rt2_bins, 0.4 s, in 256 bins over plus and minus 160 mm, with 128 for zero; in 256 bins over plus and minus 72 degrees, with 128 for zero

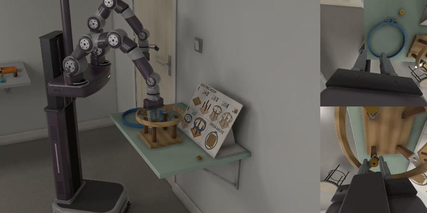R 504 -251 148, 0 0 -100, 72 70 0, 33. L 341 190 282, -1 -1 -100, 48 -87 0, 39. Base. Camera 941 -2072 972, -20 91 -37, 98 21 -1

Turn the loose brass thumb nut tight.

0 128 128 128 128 128 68 255 128 128 128 128 128 128 149 128 128 128
